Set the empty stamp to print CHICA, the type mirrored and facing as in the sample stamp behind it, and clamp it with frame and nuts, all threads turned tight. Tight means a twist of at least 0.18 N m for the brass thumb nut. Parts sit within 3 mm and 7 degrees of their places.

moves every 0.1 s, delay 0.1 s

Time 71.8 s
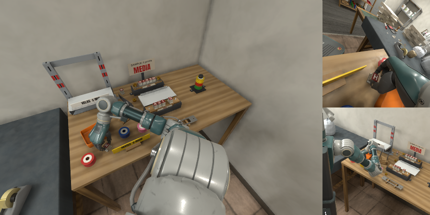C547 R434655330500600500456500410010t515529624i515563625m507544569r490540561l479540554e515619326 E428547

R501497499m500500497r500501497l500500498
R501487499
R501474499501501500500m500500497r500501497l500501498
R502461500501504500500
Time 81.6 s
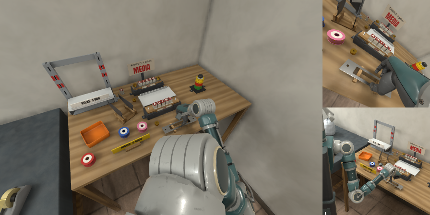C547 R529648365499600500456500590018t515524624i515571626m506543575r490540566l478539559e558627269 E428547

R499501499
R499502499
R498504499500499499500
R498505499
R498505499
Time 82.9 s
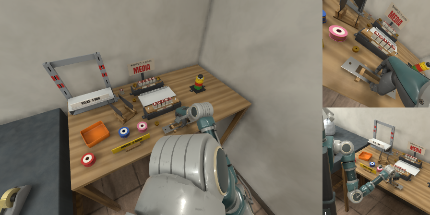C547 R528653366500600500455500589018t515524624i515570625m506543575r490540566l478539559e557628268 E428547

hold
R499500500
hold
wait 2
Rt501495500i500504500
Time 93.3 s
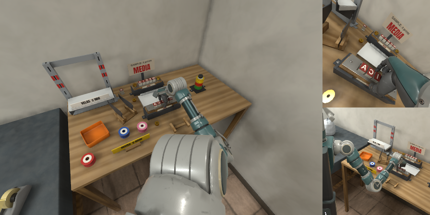C547 R504645396501600501452500588023t516521624i515573625m506545563r490543556l478542551e552621306 E428547

Rt501524494i503476494
Rt500512498i501488498
Rt500499500i499500500
R499500499i500501500
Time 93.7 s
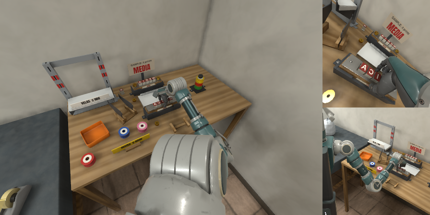C547 R504645396501600501452500588024t516520624i516574625m506545563r490543556l478542551e552621306 E428547

Rt500499500i500502500
Rt500499500i500502500
Rt500497500i500503500
Rt500493500i500509500m500499504r500500503l500500502
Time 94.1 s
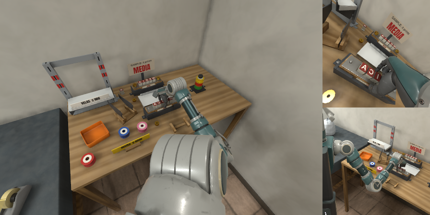C547 R504645396501600501452500588028t516517624i515576625m506545563r490543556l478542551e552622306 E428547

Ri500507500m500500506r500500504l500499503
Ri500504500m500500506r500499504
R500499499m500500506r500498506l501498505
R500492499i500499500m500499505r500498505l500499503
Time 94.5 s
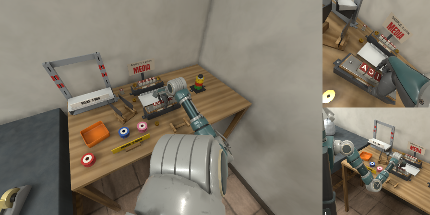C547 R504645396501600501452500588037t516511624i515583625m506544570r490542561l478540555e552621306 E428547

R500480499t500502500m500499504r500498505l501499505
R499472496500503500500t499504500i500497500m500500502
R498469491500507500500t500511499i501490499m500500499r500500499l501500500
R498478485500512500500t500504500i500495500m500500501r500500501l500500501
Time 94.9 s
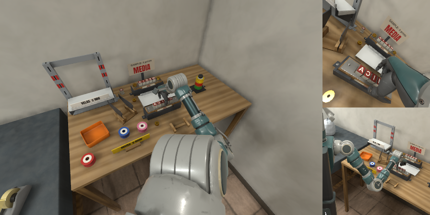C547 R504635394501600501456500590030t515516624i515579625m506544574r490540566l479539559e553620308 E428547

R497492479500516500500t500505500i500494500m500500499r500501500l500499500
R495504476499518500500t500511499i500489499m500500498r500500498l500500498
R495507475499518500500t500501500i500498500m500500501r500500501l501500500
R495508475500518500500t500507499i500492499m500500499r500500499l500500499
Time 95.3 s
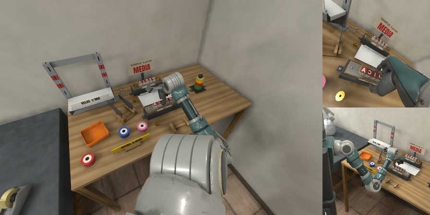C547 R502634387501600500477500597017t515524624i516569625m506543572r490540564l479539558e550625302 E428547

R495508475500518500500t500496501i500504501m500500502r500500502l500500502
R495509475500519500500l500500501
R495512474499519500500r500500501
R496520476499516500500t500498500
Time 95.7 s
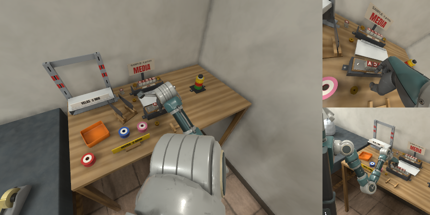C547 R501638376500600501505499600021t515522625i516572626m506543574r490540566l479539559e545630294 E428547

R496530479500512500500
R497531484500508499500
R499525489e501503484
R499515495
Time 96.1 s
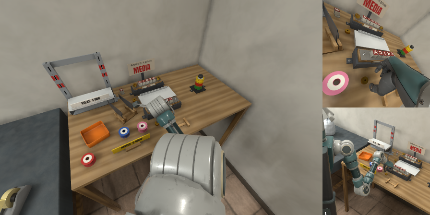C547 R500650368501600501521499598022t515521624i516573626m506543574r490540566l479539560e543634284 E428547

R500506498
hold
hold
R499500499
R498501499
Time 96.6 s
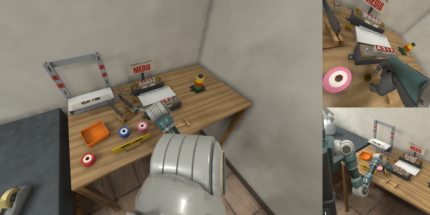C547 R499652368501600500521499598022t515521624i516573626m506543574r490540566l479539560e543634283 E428547

R496502500
R495503500
R495503500
R495503499
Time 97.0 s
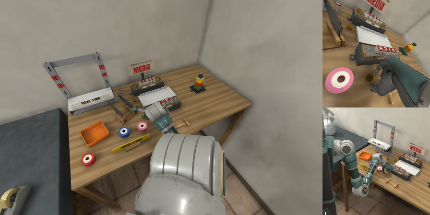C547 R498653368501600500521500598022t515521624i516573626m506543574r490540566l479539560e542634284 E428547

R495503499
R496504499
R497504499
R498505499
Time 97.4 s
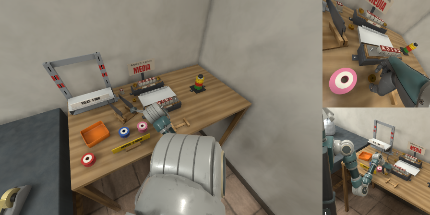C547 R496655368501600500521499598022t515521624i516573626m506543574r490540566l479539560e541635283 E428547

R499505499
R500505499
R500505499
R500505499
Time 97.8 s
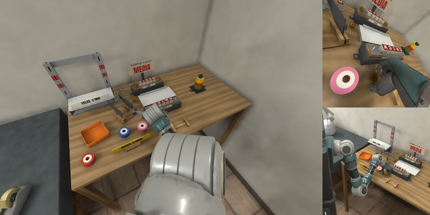C547 R496657368501600500521499598022t515521624i516573626m506543574r490540566l479539560e541635283 E428547

R500504499
R500504499
R500504499i499501500
R500500499
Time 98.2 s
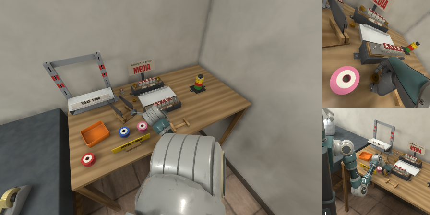C547 R496658368501600501520499598022t515521624i516573625m506543574r490540566l479539560e541635282 E428547

hold
hold
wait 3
R501499499499500501500
R502499500t500501500i500499500
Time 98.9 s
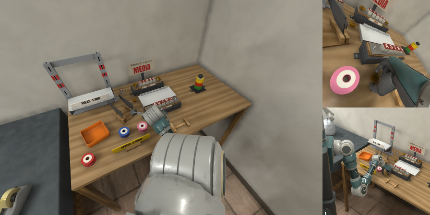C547 R496658368501600500520499598023t515521624i515573625m506543574r490540566l479539560e541635282 E428547

R502499500t500505499i500495499m500500499r500500499l500500499
R501499499500501500500t500509498i501490498m500500497r500500497l500500498
Rt500501500i500499500m500501500r499500500l500500501
Rt500497501i500503501m500500501r500500501l500500501
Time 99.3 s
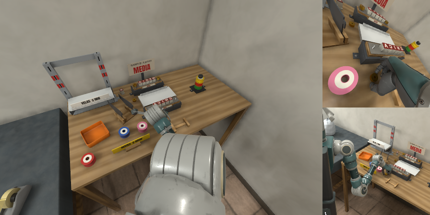C547 R497658368500600500521501598014t515526623i515567624m506543572r490540564l479539558e541635282 E428547

Rt500498501i500504501
R499500500t500503500i500501500
Rt500505500
R500500499t500505500
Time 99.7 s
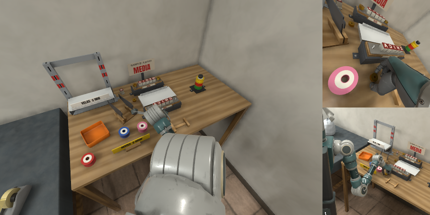C547 R496658368500600500521501598016t515526624i515571625m506543574r490540566l478539560e541635282 E428547

R500500499t500504500
Rt500504500i500501500
Rt500504500
hold
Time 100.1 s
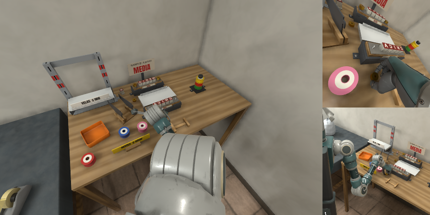C547 R496658368500600500521500598012t515530624i515571625m506543574r490540566l478539560e541635282 E428547

Rt500500499
Rt500503498i500495499m500500499r500500499l501500499
Rt501507497i501490498m500500497r500500497l501500497
Rt501508498
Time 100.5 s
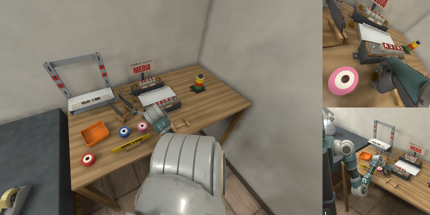C547 R496658368500600500521500598009t516532623i515569625m506543572r490540564l479539558e541635282 E428547

Rm500500497r500500497l501500497
Rt500506499i500495499m500500497r500500497l501501497
Rt500502500i500498500m500500497
Rm500500497r500500497l500501498
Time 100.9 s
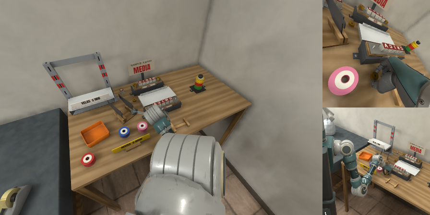C547 R496658368500600500521500598010t515532624i515570625m507543569r490540561l479540555e541635282 E428547

Rr500501498
R500498499t500504499i500497499m500501498
R500488499
R500475500500499500500
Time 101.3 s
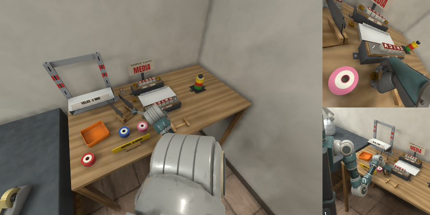C547 R497656368500600499522501598010t515531624i515570625m507544566r491541559l479540554e541635283 E428547

R499463500500495500500
R499460501500491500500
R498471503500487500500t500505499i501495500r499501500
R496486506500483500500t500506498i501494499r499501499
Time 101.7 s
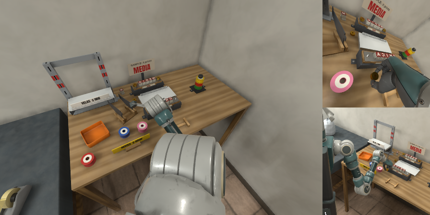C547 R496642369500600499510501600010t515532624i515570625m506544566r490541559l479540554e542633290 E428547

R495494507501481501500t500507498i501493499m500500499l500501499e516490510
R495495506501481501500t500508498i501492498m500500498r500501498
R495495506500482500500t500509498i501491498m500501497r500501498l500501498
R495496506500481500500t501508498i501492498r500501498
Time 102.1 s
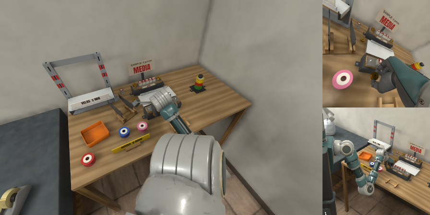C547 R493640373500600499478501598009t515533624i515569625m507545564r490542557l478541552e548629294 E428547

R495496506501481501500t501504499i501496499m500500499
R496496506501481501500t501503500i501497500m500499501r500500501l500500501
R495496506500482500500t500503499m500499503
R495496506500482500500r500499502l501499502
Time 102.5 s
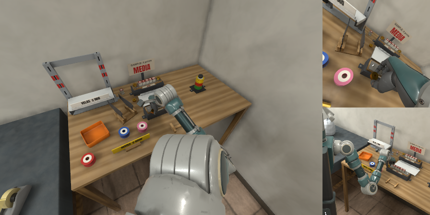C547 R491638376500600499452501588010t515532624i516570625m507544565r490542558l478541552e553625298 E428547

R495496506501481501500t500504499i500495499m500500502
R496496506501481501500
R495496506500481500500
R494496506500481500500
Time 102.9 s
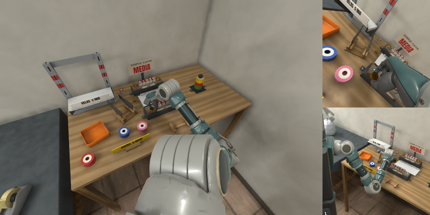C547 R489637378500600499432500573010t515532624i515569625m507544566r490542559l479541553e556620304 E428547

R495496507501481500500
R495497506501482500500
R495497506500482500500
R495497506500481501500
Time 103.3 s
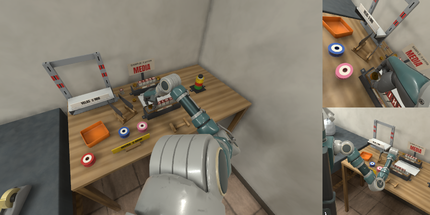C547 R487636381500600499412500548010t515532624i515569625m507544566r490542559l479541553e557615311 E428547

R495496506500482501500
R495497506501483500500t501506498i501495499
R495503506501487500500t501505499i501496500
R495508506500492500500
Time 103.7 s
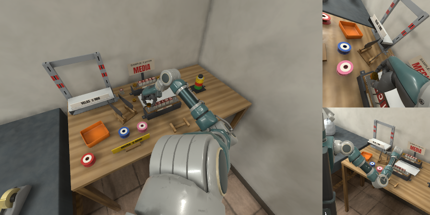C547 R485636384500600500404500529010t515532624i515570625m507544566r490542559l479541553e555611317 E428547

R496506504i500496499
R498502501500499500500i500494499
hold
hold
